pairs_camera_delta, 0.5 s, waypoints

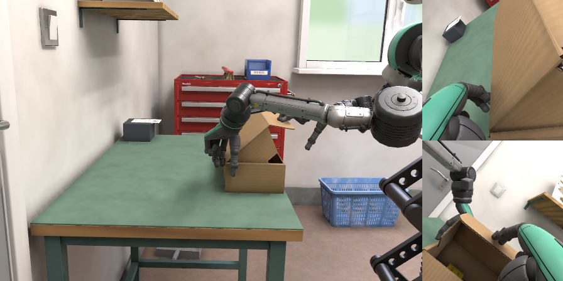R 240 -23 1141, -71 70 5, -68 -67 -29, 96, tips 15 -12 123, 24 106 124, 7 107 125, -10 40 66, -21 39 59. L 39 69 1068, -2 97 22, 38 22 -90, 70, tips 15 -4 124, 24 -90 125, 6 -89 125, -10 -41 66, -22 -39 60. Base. Camera 1152, 2 -97 -22

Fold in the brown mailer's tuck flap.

R: position x=-7 y=+47 z=+11 rotation rx=+0.0 ry=+0.6 rz=+0.0 thumb thumb_x=+0 thumb_y=+0 thumb_z=+0 index index_x=+0 index_y=+0 index_z=+0 middle middle_x=+0 middle_y=+0 middle_z=+0 ring ring_x=+0 ring_y=+0 ring_z=+0 little little_x=+0 little_y=+0 little_z=+0 | L: position x=-1 y=+0 z=+0 rotation rx=+0.0 ry=-0.1 rz=-0.2 grip=-1 thumb thumb_x=+0 thumb_y=+1 thumb_z=+0 index index_x=+1 index_y=+1 index_z=+0 middle middle_x=+0 middle_y=+0 middle_z=+0 ring ring_x=+0 ring_y=+0 ring_z=+0 little little_x=+0 little_y=+0 little_z=+0 | base forward=+0 left=+0 turn_left=-0.1
